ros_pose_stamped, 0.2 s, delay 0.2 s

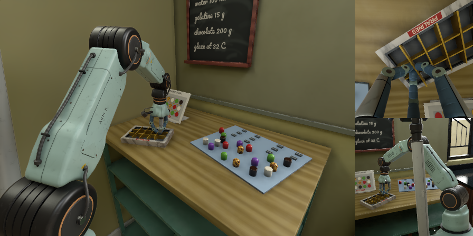R 461 305 49, -4 9 -100, 48 87 6, 4, tips 0 -10 147, 11 5 148, -8 3 145. Base. Camera -34 -344 454, 64 67 -39, 71 -70 -3
pose: {position: {x: 0.4614, y: 0.3054, z: 0.0493}, orientation: {x: -0.248, y: -0.968, z: -0.037, w: 0.029}}
gripper: {position: 0.0042}
thumb: {thumb_x: 0.0000, thumb_y: -0.0101, thumb_z: 0.1468}
index: {index_x: 0.0107, index_y: 0.0052, index_z: 0.1477}
middle: {middle_x: -0.0078, middle_y: 0.0029, middle_z: 0.1455}
base: {forward: 0.0000, left: 0.0000, turn_left: 0.000}

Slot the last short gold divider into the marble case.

pose: {position: {x: 0.4614, y: 0.3057, z: 0.0491}, orientation: {x: -0.248, y: -0.968, z: -0.037, w: 0.029}}
gripper: {position: 0.0188}
thumb: {thumb_x: 0.0000, thumb_y: -0.0171, thumb_z: 0.1463}
index: {index_x: 0.0157, index_y: 0.0085, index_z: 0.1463}
middle: {middle_x: -0.0158, middle_y: 0.0079, middle_z: 0.1465}
base: {forward: 0.0001, left: 0.0000, turn_left: 0.000}
